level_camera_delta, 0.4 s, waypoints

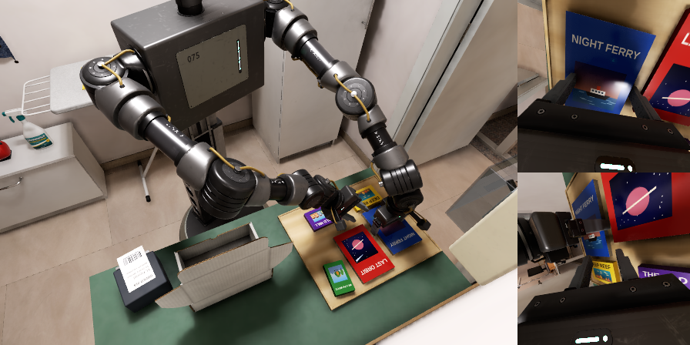R 304 834 478, 73 68 5, -64 71 -29, 43. L 407 879 461, 11 99 4, -90 11 -42, 94. Base. Camera 1755, -1 79 61, 100 2 0

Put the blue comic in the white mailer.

R502502499500500500500 L504502502492500518494 B500500500
